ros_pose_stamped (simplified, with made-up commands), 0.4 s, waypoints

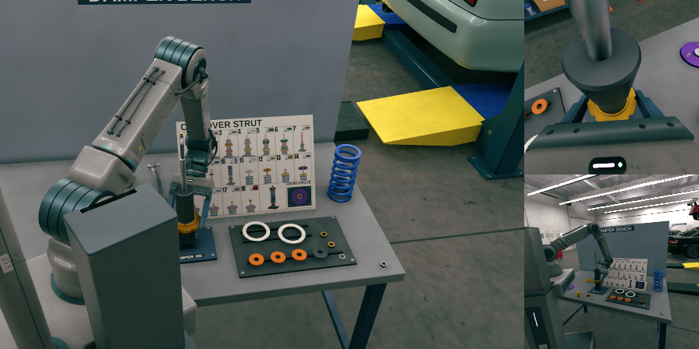R 231 -311 106, -47 53 -71, 75 67 0, 85. Base. Camera -647 177 1053, 60 -51 -62, -61 -79 6
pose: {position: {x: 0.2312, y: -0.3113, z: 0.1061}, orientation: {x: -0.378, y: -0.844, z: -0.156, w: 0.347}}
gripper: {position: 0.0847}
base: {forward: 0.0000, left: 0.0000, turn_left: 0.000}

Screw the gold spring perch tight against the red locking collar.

pose: {position: {x: 0.2304, y: -0.3117, z: 0.1059}, orientation: {x: -0.606, y: -0.698, z: -0.250, w: 0.287}}
gripper: {position: 0.0762}
